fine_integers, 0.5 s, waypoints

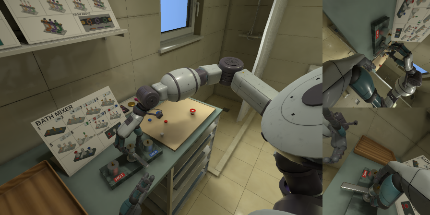R 708 85 921, 1 -1 -100, 27 96 -1, 42, tips 21 26 153, 33 89 154, 9 90 155. L 503 178 972, 7 -85 52, -44 44 78, 119, tips 21 14 152, 30 -130 154, 6 -130 154. Base. Camera 236 388 1504, 56 -61 -56, -75 -67 -1
70763,8511,92097,4269,31021,-138,4242,2120,2649,15337,3341,8885,15445,900,8977,15495,50302,17830,97242,10162,-1712,4579,11900,2140,1356,15192,2991,-12961,15359,576,-13012,15448,0,0,0

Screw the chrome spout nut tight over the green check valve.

70880,8308,92020,-8516,30313,-54,4229,2151,2628,15341,3341,8891,15442,901,8969,15498,50302,17830,97214,10151,-1712,4580,11900,2136,1350,15194,2991,-12959,15360,574,-13010,15448,14,0,1
